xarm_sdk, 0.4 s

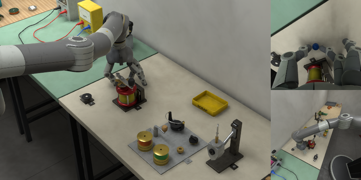R 756 -97 27, 0 0 -100, 64 -77 0, 25, tips 0 -27 176, 30 94 176, 0 22 178, -30 96 176. Camera -539 -1030 1159, 67 45 -60, 53 -85 -4
arm.set_servo_cartesian([755.6, -97.0, 26.8, 179.8, 0.1, 39.7])
arm.set_gripper_position(141)
arm.move_thumb(0.0, -26.6, 176.0)
arm.move_index(30.3, 94.1, 176.0)
arm.move_middle(0.0, 22.0, 178.0)
arm.move_ring(-30.3, 95.6, 176.2)

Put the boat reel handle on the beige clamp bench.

arm.set_servo_cartesian([740.8, -112.9, 76.7, 180.2, -0.1, 34.9])
arm.set_gripper_position(230)
arm.move_thumb(0.0, -32.8, 176.0)
arm.move_index(30.3, 119.1, 161.0)
arm.move_middle(0.0, 31.0, 178.0)
arm.move_ring(-30.3, 119.1, 161.4)
